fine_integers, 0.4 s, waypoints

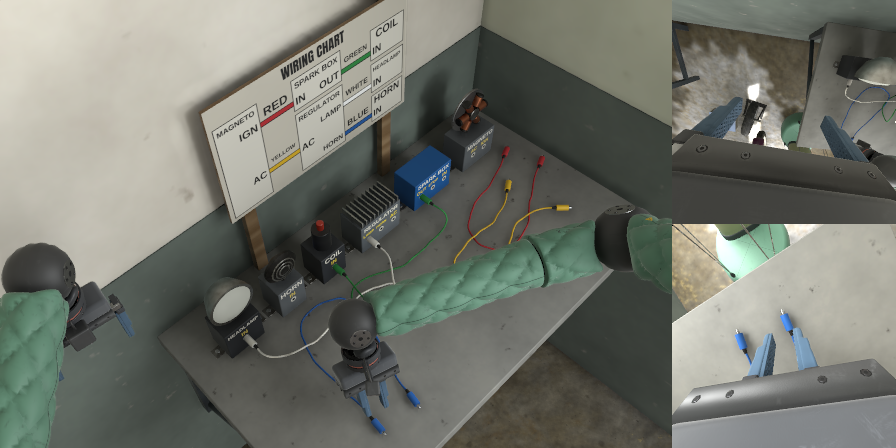R 578 58 59, -34 6 -94, 18 98 0, 26. L 821 422 352, 0 0 -100, 0 -100 0, 110. Base. Camera 165 376 1288, 52 -33 -79, -60 -80 -6
57838,5844,5864,-2547,-27815,-411,2625,82143,42174,35189,31399,9,-40,11000,0,0,0

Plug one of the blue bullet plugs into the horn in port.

56174,6649,5702,34,-27916,71,2625,82174,42131,35191,31408,9,-21,11000,9,2,4
